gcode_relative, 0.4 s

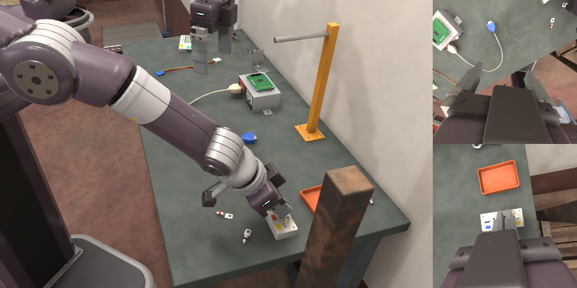R 592 165 46, 41 42 -81, 72 -70 0, 7. L 360 304 254, 0 0 -100, 0 -100 0, 94. Camera 703 -313 606, -37 67 -64, 88 48 0

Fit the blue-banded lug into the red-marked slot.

T1 G91 G1 X0.6 Y-0.5 Z-0.2 A0.0 B0.0 C0.0 S22.0
